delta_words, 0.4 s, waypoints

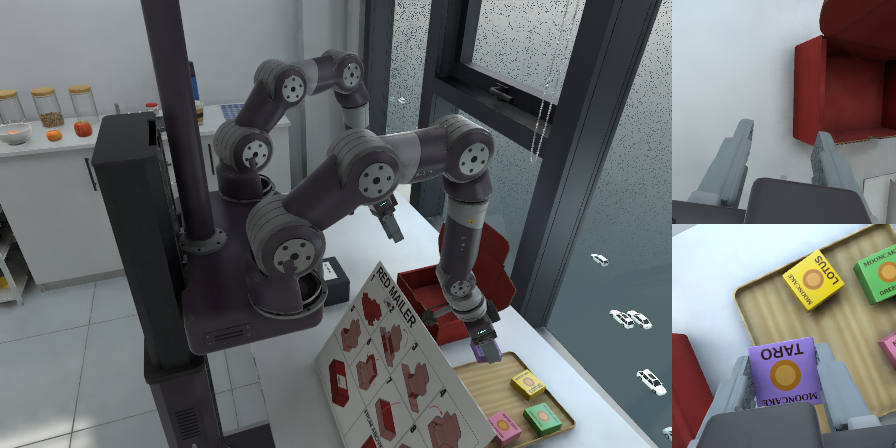R 339 741 690, 46 89 3, 8 0 -100, 51. L 174 703 1069, 46 84 -29, 16 -40 -90, 50. Base. Camera 838, 0 53 85, 100 -1 0

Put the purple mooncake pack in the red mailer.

R left 45 up 19 away 152 ccw 14 close 11 L away 1 B500500500
